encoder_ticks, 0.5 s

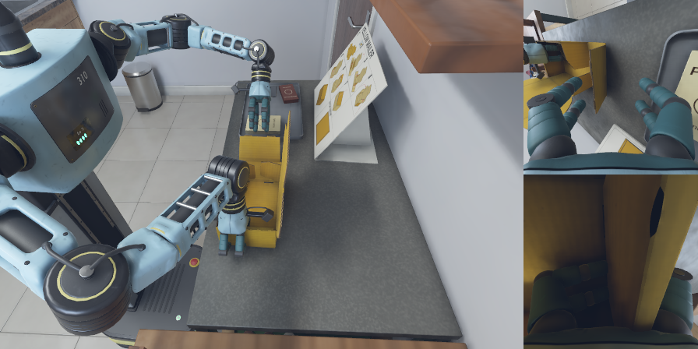R joints 74 30 -93 99 -110 92 -19, 440 -118 853, 1 -20 -98, 0 -98 20, 4, tips 19 -9 105, 19 11 107, -19 12 107, -19 -8 104. L joints 50 72 -57 97 -62 71 105, 458 251 944, 1 -67 -75, -1 75 -67, 76, tips 18 46 131, 19 -46 131, -19 -46 131, -19 46 131. Torso joints 707. Base. Camera 564 -476 1494, -10 69 -72, 99 11 -4
2886,2390,989,3175,793,3091,1830,4,19,-9,105,19,11,107,-19,12,107,-19,-8,104,2617,2864,1396,3157,1340,2857,3243,76,18,46,131,19,-46,131,-19,-46,131,-19,46,131,707,0,0,2048

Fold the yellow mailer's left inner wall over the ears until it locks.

2885,2384,986,3171,790,3092,1832,0,19,-5,103,19,1,100,-19,1,100,-19,-3,102,2631,2869,1379,3147,1264,2883,3257,76,18,45,131,19,-46,131,-19,-46,131,-19,46,131,707,0,0,2048
